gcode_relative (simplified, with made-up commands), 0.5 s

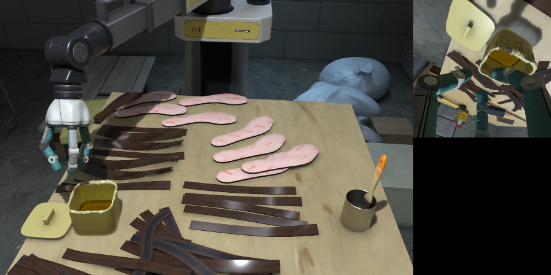R 861 -240 148, 45 1 -89, -7 100 -3, 34, tips 0 -25 147, 22 12 147, -22 12 147. Camera 1518 137 704, -82 -9 -57, -10 99 0

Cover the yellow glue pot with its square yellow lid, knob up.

G91 G1 X7.9 Y-49.5 Z0.1 A1.3 B-0.2 C-3.5 S33.8
